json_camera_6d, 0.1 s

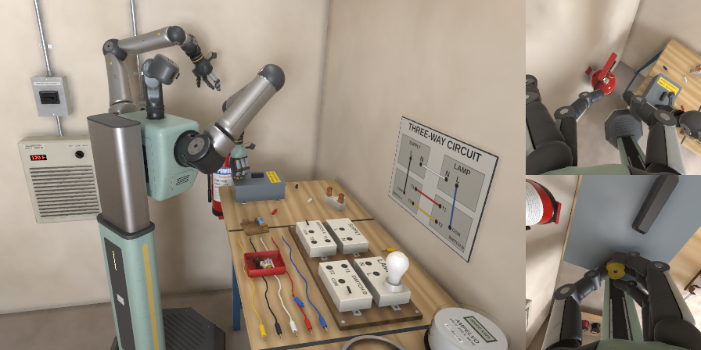R -114 -3 1634, 0 93 36, 66 27 -71, 22, tips 0 -17 144, 23 8 143, 0 23 147, -23 7 143. L -226 -415 1715, 40 65 65, 66 29 -69, 27, tips 0 24 145, 23 -102 129, 0 -22 146, -23 -103 129. Base. Camera 721, 2 -92 -38
{"right": {"position": [-0.114, -0.003, 1.634], "rotation": [0.754, -0.236, 0.613, 0.656, 0.266, -0.706], "gripper": 0.022, "thumb": [0.000, -0.017, 0.144], "index": [0.023, 0.008, 0.143], "middle": [0.000, 0.023, 0.147], "ring": [-0.023, 0.007, 0.143]}, "left": {"position": [-0.226, -0.415, 1.715], "rotation": [0.638, -0.703, 0.315, 0.660, 0.287, -0.694], "gripper": 0.027, "thumb": [0.000, 0.024, 0.145], "index": [0.023, -0.102, 0.129], "middle": [0.000, -0.022, 0.146], "ring": [-0.023, -0.103, 0.129]}, "base": [0.000, 0.000, 0.000]}

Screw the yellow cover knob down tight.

{"right": {"position": [-0.112, -0.004, 1.633], "rotation": [0.982, -0.063, 0.181, 0.191, 0.347, -0.918], "gripper": 0.008, "thumb": [0.000, -0.008, 0.140], "index": [0.023, 0.011, 0.144], "middle": [0.000, 0.010, 0.143], "ring": [-0.023, 0.011, 0.144]}, "left": {"position": [-0.226, -0.415, 1.715], "rotation": [0.638, -0.703, 0.315, 0.660, 0.288, -0.694], "gripper": 0.028, "thumb": [0.000, 0.024, 0.145], "index": [0.023, -0.102, 0.129], "middle": [0.000, -0.022, 0.146], "ring": [-0.023, -0.102, 0.129]}, "base": [0.000, 0.000, 0.000]}
